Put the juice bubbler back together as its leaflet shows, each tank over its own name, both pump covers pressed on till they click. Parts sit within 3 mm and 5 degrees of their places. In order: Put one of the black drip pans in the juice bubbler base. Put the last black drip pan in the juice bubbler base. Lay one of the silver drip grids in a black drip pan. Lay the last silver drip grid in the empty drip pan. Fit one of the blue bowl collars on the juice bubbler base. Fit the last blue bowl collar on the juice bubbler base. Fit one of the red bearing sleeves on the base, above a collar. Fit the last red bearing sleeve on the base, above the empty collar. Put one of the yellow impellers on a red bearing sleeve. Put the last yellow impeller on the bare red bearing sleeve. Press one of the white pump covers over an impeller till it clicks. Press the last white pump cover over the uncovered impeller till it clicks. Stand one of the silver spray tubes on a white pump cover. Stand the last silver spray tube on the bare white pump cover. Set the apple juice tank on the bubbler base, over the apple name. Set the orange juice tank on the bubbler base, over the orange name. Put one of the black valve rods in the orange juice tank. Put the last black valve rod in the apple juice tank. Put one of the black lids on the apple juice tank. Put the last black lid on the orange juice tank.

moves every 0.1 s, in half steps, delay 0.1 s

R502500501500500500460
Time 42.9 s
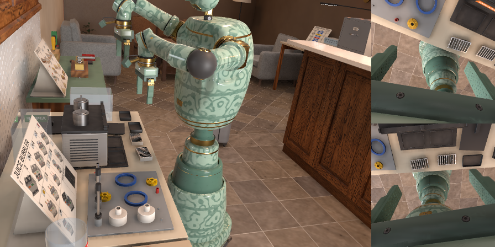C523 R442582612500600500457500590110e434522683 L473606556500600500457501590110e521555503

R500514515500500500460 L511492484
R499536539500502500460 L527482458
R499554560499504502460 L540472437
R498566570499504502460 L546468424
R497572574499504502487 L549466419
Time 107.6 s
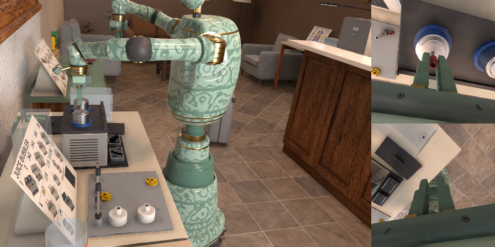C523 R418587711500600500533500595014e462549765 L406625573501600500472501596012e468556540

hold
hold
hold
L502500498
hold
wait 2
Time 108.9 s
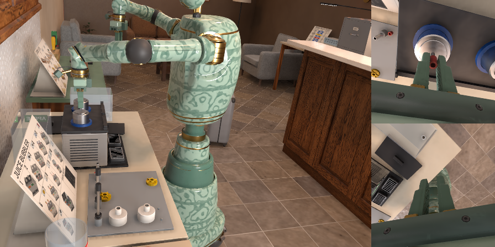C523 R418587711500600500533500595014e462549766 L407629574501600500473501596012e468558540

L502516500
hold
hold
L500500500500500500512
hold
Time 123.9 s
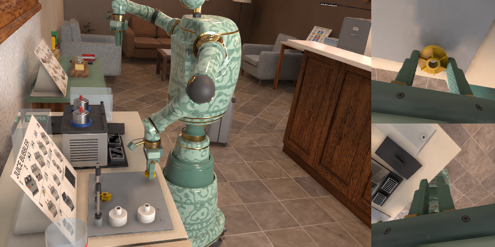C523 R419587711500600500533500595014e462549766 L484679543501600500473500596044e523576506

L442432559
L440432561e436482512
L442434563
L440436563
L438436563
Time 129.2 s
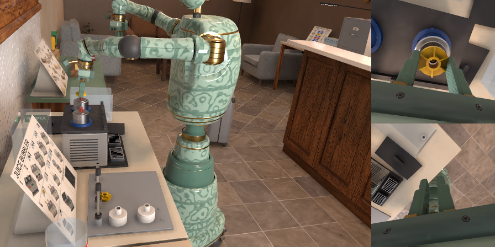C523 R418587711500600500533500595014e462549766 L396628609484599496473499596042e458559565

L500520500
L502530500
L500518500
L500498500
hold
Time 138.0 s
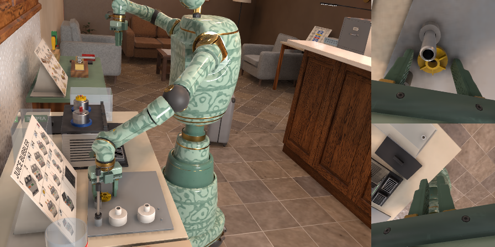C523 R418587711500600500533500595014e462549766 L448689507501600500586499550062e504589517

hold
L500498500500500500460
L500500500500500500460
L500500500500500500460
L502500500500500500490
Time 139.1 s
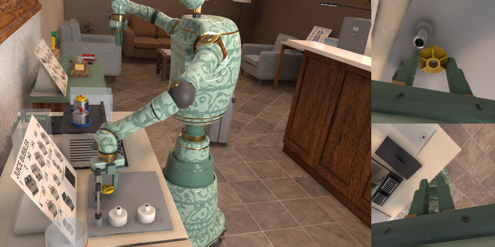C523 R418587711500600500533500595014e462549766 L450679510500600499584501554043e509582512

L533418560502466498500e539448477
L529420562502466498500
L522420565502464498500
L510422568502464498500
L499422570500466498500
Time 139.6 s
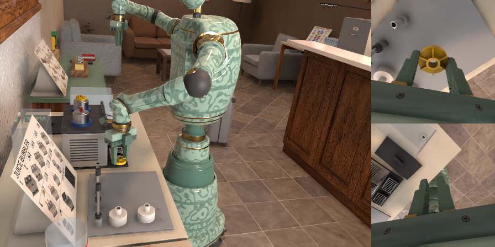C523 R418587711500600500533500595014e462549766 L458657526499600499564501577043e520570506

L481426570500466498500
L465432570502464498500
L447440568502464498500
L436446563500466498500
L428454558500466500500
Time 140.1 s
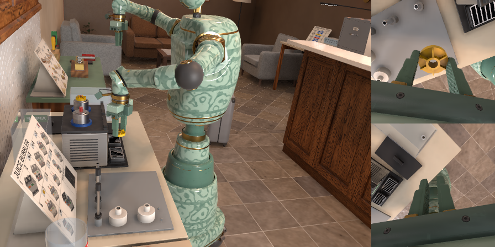C523 R419587711500600500533500595014e462549766 L451638545500600499535500594043e510565508

L420458559500466502500
L419462554500466502500
L419462554502466500500
L419466554502466500500
L419468554500466502500
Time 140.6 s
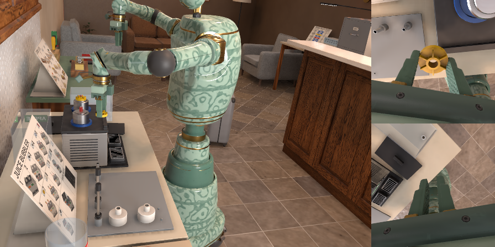C523 R418587711500600500533500595014e462549765 L428626561501600500500500600043e483559522

L417470554500466502500
L421478551500468502500
L443502537500478502500
L467522520500490502500
L487520506
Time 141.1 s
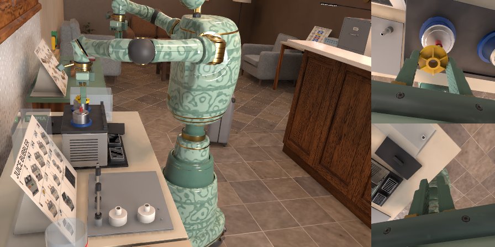C523 R418587711500600500533500595014e462549766 L408623574502600499474501596043e469557538

L498508500500500502500
hold
hold
L498508498500498500500
L497518496
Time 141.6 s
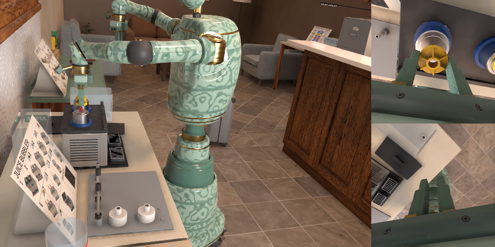C523 R418587711500600500533500595014e462549766 L407624574501600499473501596043e469558539

L498520498
L500518500
L502524500
L502528500
L500518500
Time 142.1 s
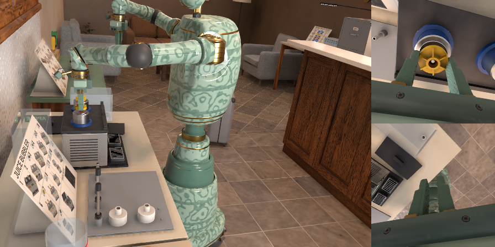C523 R418587711500600500533500595014e462549766 L407630574501600499472501596043e468562539

hold
hold
L502500500500500500513
hold
hold
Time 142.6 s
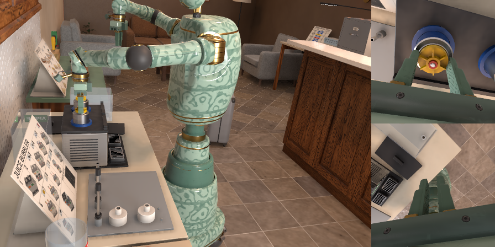C523 R418587711500600500533500595014e462549766 L407632574501600499472501596056e468563540

hold
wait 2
L502476498e500480496
L507454493e508466487
L528454469
L553466444502500500522
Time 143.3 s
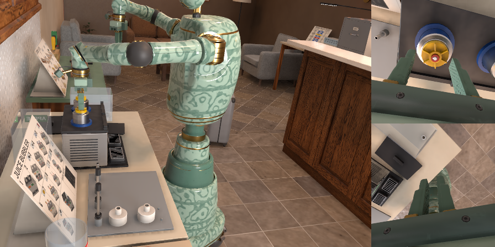C523 R418587711500600500533500595014e462549765 L410625571500600499472501596056e471558536

L567486428
L574502422500500498500
L574518424
L574528426
L571536428
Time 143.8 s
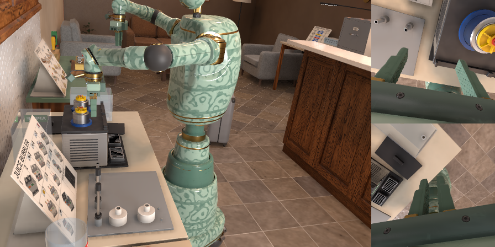C523 R418587711500600500533500595014e463549766 L427626553500600500472500596078e486557520

L570538426
L570538426
L570538426
L568536426
L568536426500502500500
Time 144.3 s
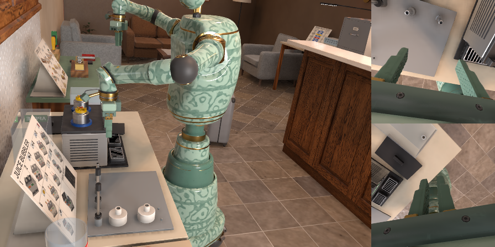C523 R418587711500600500533500595014e463549766 L446636533501600500472500596078e508562508

L568538426
L566536425
L566538423
L565538427
L568540426
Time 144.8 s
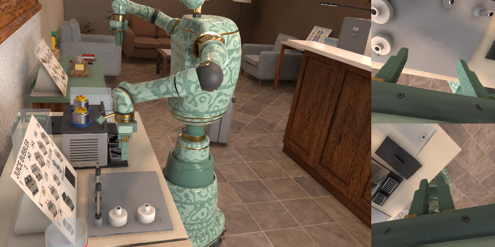C523 R418587711500600500533500595014e463549766 L464647513501600500473500596078e528564504

L566538425
L566540425
L563542427
L561544429
L558546435
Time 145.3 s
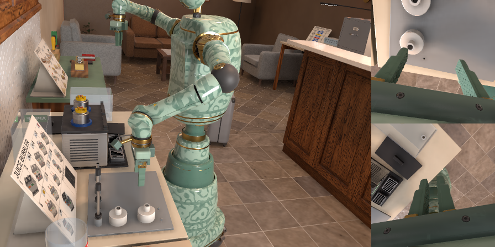C523 R419587711500600500533500595014e463549766 L483659491501600501473500596078e541564504

L540550455
L521548476
L507530493
hold
hold
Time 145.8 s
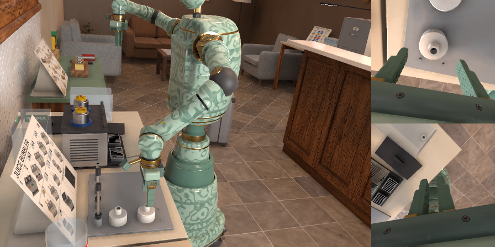C523 R418587711500600500533500595014e463549766 L489669484501600501473500596078e540567504

hold
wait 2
L498500502
hold
L500500502
hold
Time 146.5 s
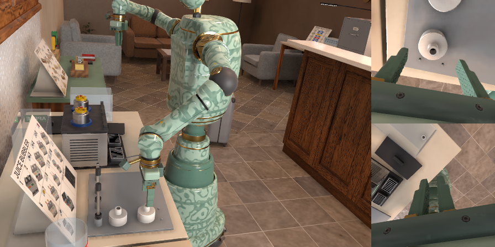C523 R418587711500600500533500595014e462549766 L489669485501600500473500596078e539567504

hold
L500522500e484504500
L500544500
L500546498
L502540500
L502536500
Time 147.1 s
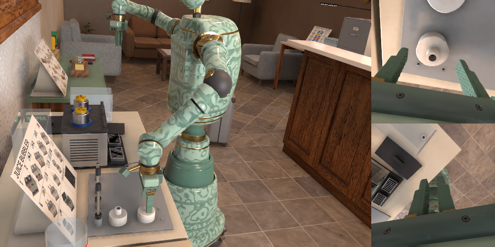C523 R418587711500600500533500595014e462549766 L489677485501600501473500596078e534571505

L500536500
L500536500
L500534500
L500520500
hold
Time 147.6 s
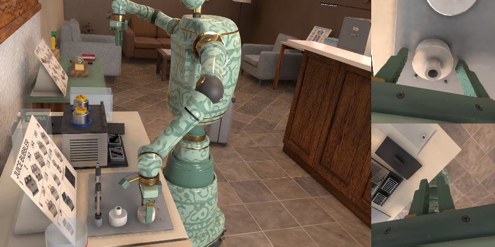C523 R418587711500600500533500595014e462549766 L489687485501600501473499596078e529577506

hold
hold
hold
L502500500
L502498498
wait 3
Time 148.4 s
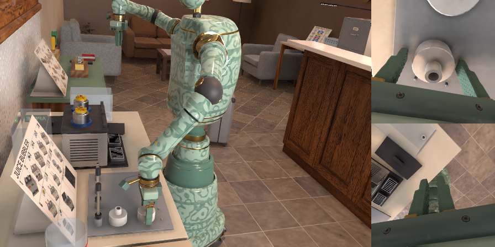C523 R418587711500600500533500595014e462549766 L489687484501600501473500596078e529577506

L500500500500500500460
L500500500500500500460
L502500500500500500460
L502500500500500500490
L497486506500500500490
L490462515500500500490
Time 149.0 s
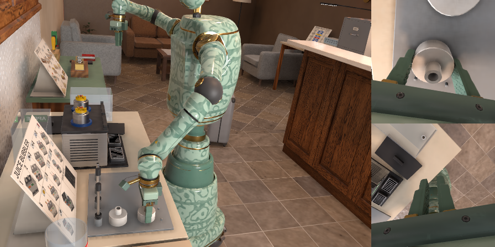C523 R418587711500600500533500595014e462549766 L489687484501600501473500596058e529577506

L478444534
L465440556
L453442571
L448444576
L448446578
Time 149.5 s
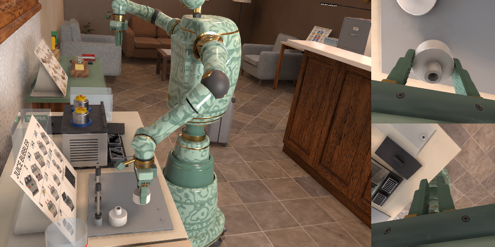C523 R419587711500600500533500595014e462549766 L480672498501600500473500596058e533569504

L448446578e474486499
L448446578
L448448578
L448450580
L446448580
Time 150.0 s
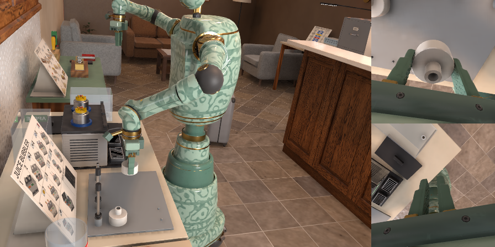C523 R418587711500600500533500595014e462549765 L467659516501600500473500596058e527566504

L446448580500500498500
L446448580
L446448578
L446450578e429480521
L446450578e428478525
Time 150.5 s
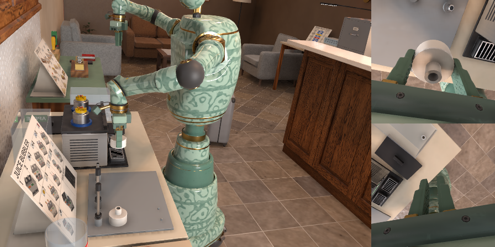C523 R418587711500600500533500595014e462549765 L452645538501600500473501596058e511564507

L448448578e430476530
L448448580e427474535
L448448578
L446452578
L442460581
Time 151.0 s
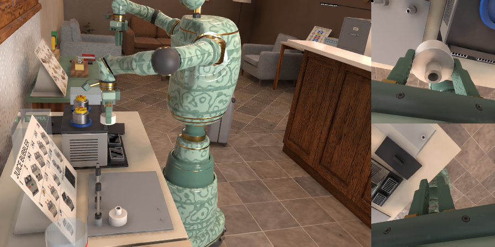C523 R418587711500600500533500595014e462549765 L437631559501600499473501596058e491557516

L440470581
L437474583
L435478583
L433480582
L433482582
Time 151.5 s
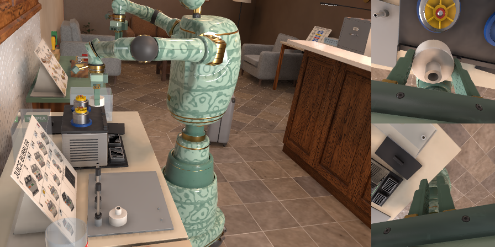C523 R418587711500600500533500595014e462549765 L420623582502600499473501596058e472553535

L433484582
L434486580
L434492578
L445504568
L465524542
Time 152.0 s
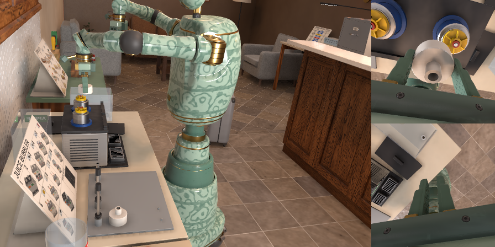C523 R418587711500600500533500595014e462549765 L400619606502600500473501596058e457555567

L481528520
L493516505
hold
hold
hold
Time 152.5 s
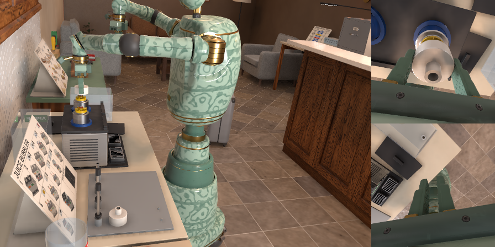C523 R418587711500600500533500595014e462549765 L397623610501600500473501596058e456558572

L499510496500498500500
L497520492
L499522494
L500518498
L500524500
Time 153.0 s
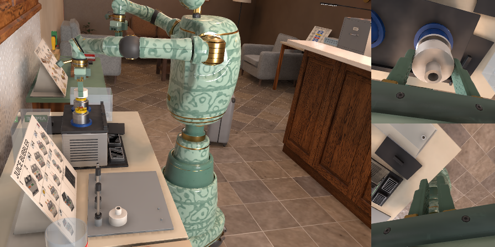C523 R418587711500600500533500595014e462549765 L396628609501600500472501596058e456561572

L500528500
L500518500
L502506500
hold
hold
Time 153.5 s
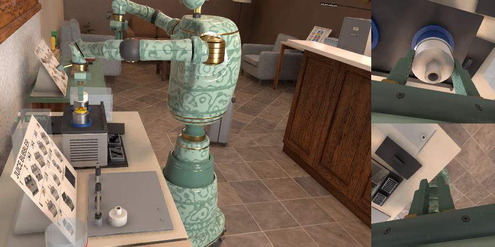C523 R419587711500600500533500595014e462549765 L396632609501600500472501596058e456563573

L502508498
L502514498
L502518498
L500522498
L500524498
hold
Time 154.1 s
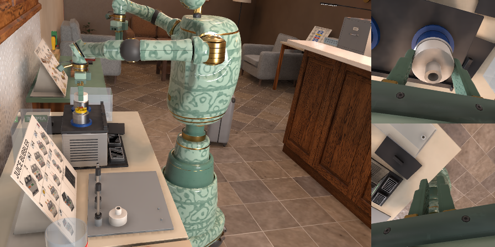C523 R419586711500600500533500595014e462549765 L396632610501600500472500596058e456564573

L500514498
L502506498
L502500498
L500494498
L500492498
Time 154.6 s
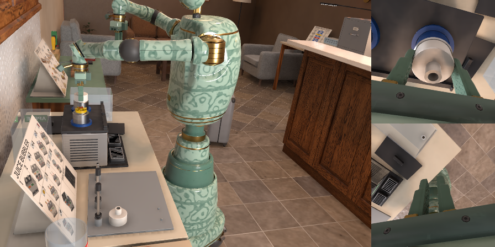C523 R418587711500600500533500595014e462549765 L396632610501600500472500596058e456564572

hold
hold
L500492498500500500512
hold
hold
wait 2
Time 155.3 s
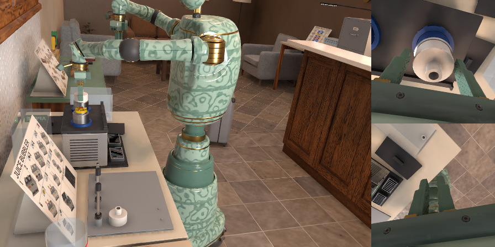C523 R418587711500600500533500595014e462549765 L396631609500600500472500596070e456563572

hold
L502478500500500500508
L502456500
L502444500
L505446495e501464490
L516456468500500498500e509464459
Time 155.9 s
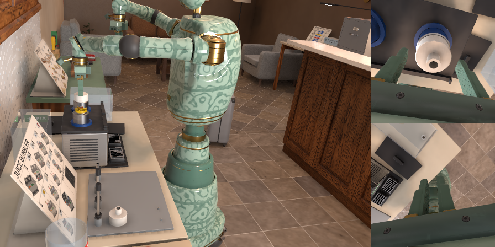C523 R418587711500600500533500595014e462549765 L396623609500600500472500596078e456559571

L532470437
L543486415
L546496405
L546504407
L548506405
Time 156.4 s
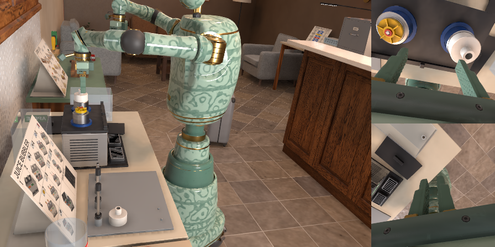C523 R418587711500600500533500595014e463549766 L406617590500600500472500596078e465552546

L548508403
L548512403
L548516405
L548520407
L547528409
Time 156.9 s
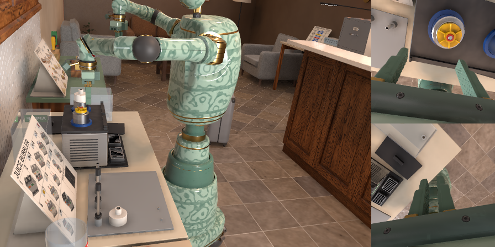C523 R418587711500600500533500595014e463549766 L417619567501600500472500596078e477553529

L545536411
L543540415500502500500
L545542415
L545540413
L545538413
